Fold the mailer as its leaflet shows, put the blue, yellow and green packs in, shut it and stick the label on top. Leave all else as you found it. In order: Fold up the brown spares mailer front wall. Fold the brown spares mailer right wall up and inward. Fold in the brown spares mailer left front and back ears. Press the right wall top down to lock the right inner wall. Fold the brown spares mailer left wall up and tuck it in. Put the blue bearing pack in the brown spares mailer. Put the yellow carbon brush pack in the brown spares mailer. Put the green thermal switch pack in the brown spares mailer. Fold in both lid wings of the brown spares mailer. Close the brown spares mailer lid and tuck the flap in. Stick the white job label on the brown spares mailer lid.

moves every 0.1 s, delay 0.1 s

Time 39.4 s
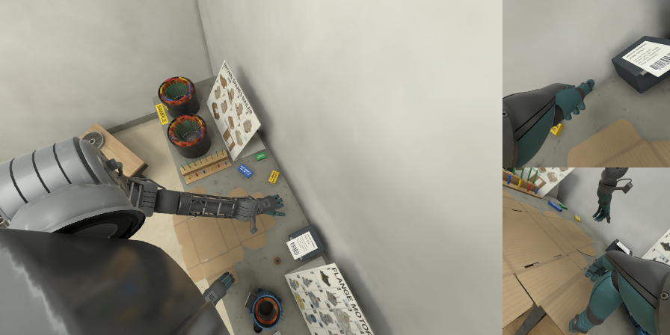C569 R470755218513598513570482569080t515499625i521594625m504594625r488595622e484639155 L522741293500600500409500459000t565404580i523419605m504415612r487421606e424642283 E555569

R496510501500501500500 L508533495500501500500
R497510500e501502525 L507540495
R499506500e502502518 L504538497
Re502501508 L501530497
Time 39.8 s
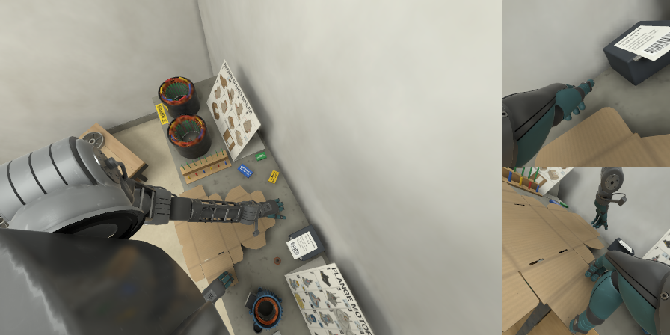C569 R469758219513598513571482568080t514499624i521594625m504594625r488595622e483640163 L524755291500600500409500459000t565404580i523419605m504415612r487422606e434645278 E555569

Rm500501500 L500517499
R501502499 L500506499
Rt502500500
hold
